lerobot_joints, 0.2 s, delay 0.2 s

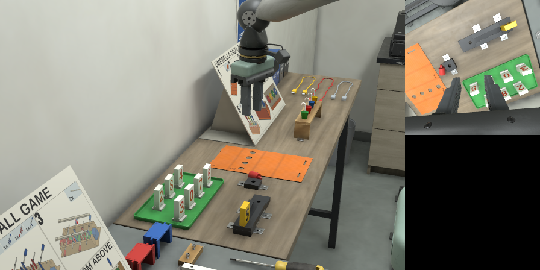R joints -23 14 -23 102 6 66 17, 502 23 264, -1 0 -100, 34 94 0, 34. Torso joints 541. Base. Camera 150 1283 732, 33 -86 -38, -93 -36 0
{"j1.pos": -22.8, "j2.pos": 13.6, "j3.pos": -23.4, "j4.pos": 101.9, "j5.pos": 5.7, "j6.pos": 66.0, "j7.pos": 17.4, "grip.pos": 31, "t1.pos": 540.6, "forward.pos": 0.0, "left.pos": 0.0, "turn_left.pos": 0.0}

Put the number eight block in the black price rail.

{"j1.pos": -23.6, "j2.pos": 29.0, "j3.pos": -27.1, "j4.pos": 91.6, "j5.pos": 14.4, "j6.pos": 62.9, "j7.pos": 37.5, "grip.pos": 31, "t1.pos": 540.5, "forward.pos": 0.0, "left.pos": 0.0, "turn_left.pos": 0.0}
